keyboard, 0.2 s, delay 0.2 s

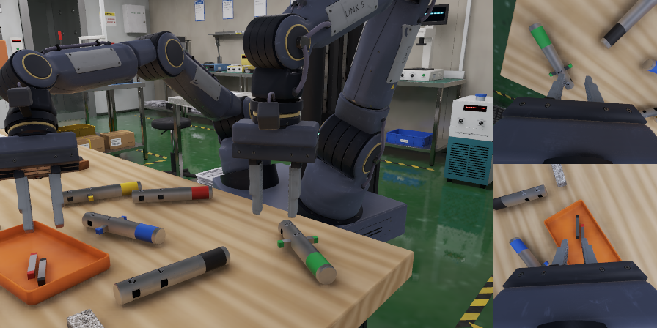R -278 225 523, 25 82 -52, -89 -1 -45, 26. L 39 218 552, 0 100 1, -97 0 26, 40. Camera 1132, 0 27 96, 100 1 0

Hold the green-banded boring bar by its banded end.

R> d43 r4 w7 k2 q8 L> d9 s15 q5
